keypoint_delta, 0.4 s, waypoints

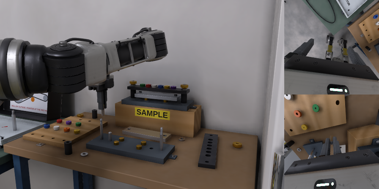R -158 258 994, 0 100 1, 41 -1 91, 11. L -604 103 795, 0 100 0, 98 0 18, 110. Base. Camera 347, 0 21 98, 100 0 0

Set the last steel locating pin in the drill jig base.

R611516374505501508497501489 L500500500500499500500499500 B500500500
